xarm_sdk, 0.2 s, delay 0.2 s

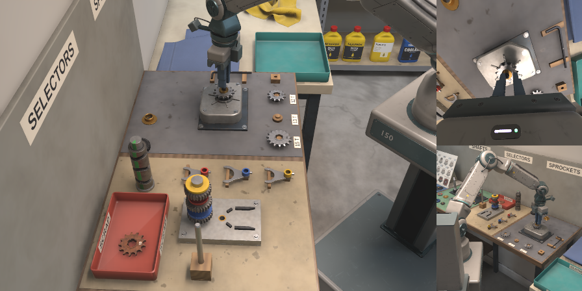R 366 -464 95, 2 0 -100, -90 -44 -2, 15. Base. Camera 994 284 809, -45 -56 -70, -77 64 -2
arm.set_servo_cartesian([366.4, -463.9, 94.6, -178.8, -0.3, -63.7])
arm.set_gripper_position(117)
base.move(0.0, 0.0, 0.0)

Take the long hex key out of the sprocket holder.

arm.set_servo_cartesian([301.0, -516.2, 90.8, -166.4, 0.9, -55.0])
